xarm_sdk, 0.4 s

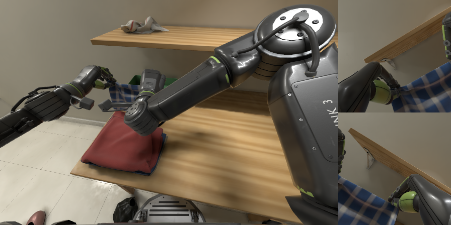R 494 72 231, 77 3 -63, 63 -11 77, 0, tips 12 46 124, 21 47 125, 3 56 126, -12 47 122, -28 49 109. L 523 236 227, 71 -30 -64, -64 11 -76, 0, tips 14 -36 125, 20 -50 125, 5 -53 124, -12 -47 121, -28 -49 109. Base. Head 0 46. Camera 101 1 473, 70 0 -72, 0 -100 0
right.set_servo_cartesian([493.9, 71.6, 230.6, 129.5, -6.0, 86.9])
right.set_gripper_position(0)
right.move_thumb(11.8, 46.2, 124.0)
right.move_index(21.5, 47.1, 124.6)
right.move_middle(2.8, 55.7, 125.6)
right.move_ring(-12.3, 47.2, 121.7)
right.move_little(-27.9, 48.5, 109.4)
left.set_servo_cartesian([523.1, 235.8, 226.8, -129.8, -6.1, -107.5])
left.set_gripper_position(1)
left.move_thumb(13.6, -36.3, 125.0)
left.move_index(19.6, -49.7, 125.3)
left.move_middle(4.8, -52.9, 123.8)
left.move_ring(-12.3, -47.3, 121.4)
left.move_little(-28.1, -48.8, 109.1)
base.move(0.0, 0.0, 0.0)
head.move(-0.1, 45.8)

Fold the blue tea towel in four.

right.set_servo_cartesian([493.9, 72.6, 230.1, 129.5, -5.9, 87.0])
right.move_thumb(18.9, 74.3, 110.1)
right.move_index(18.6, 31.2, 117.3)
right.move_middle(4.2, 45.9, 121.1)
right.move_ring(-12.4, 47.7, 121.7)
right.move_little(-27.8, 48.5, 109.4)
left.set_servo_cartesian([523.3, 236.9, 226.4, -129.8, -6.2, -107.5])
left.set_gripper_position(0)
left.move_thumb(18.6, -67.7, 111.5)
left.move_index(19.4, -32.8, 118.2)
left.move_middle(4.8, -48.7, 121.9)
left.move_ring(-12.3, -47.7, 121.1)
left.move_little(-27.9, -49.6, 109.0)
base.move(0.0, 0.1, 0.0)
